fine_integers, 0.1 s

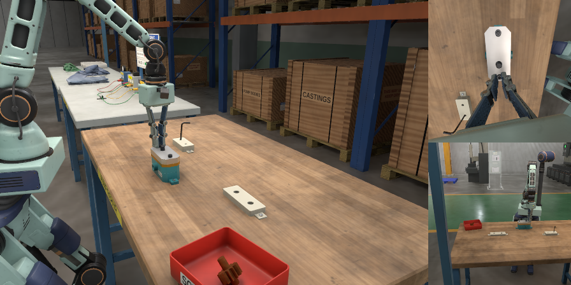R 415 32 97, -1 0 -100, -88 -48 1, 11. Base. Camera 372 -1008 431, 20 93 -31, 98 -21 0
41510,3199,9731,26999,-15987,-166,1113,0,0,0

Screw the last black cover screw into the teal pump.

41752,3076,9832,22908,-21429,-55,790,2,-19,-1
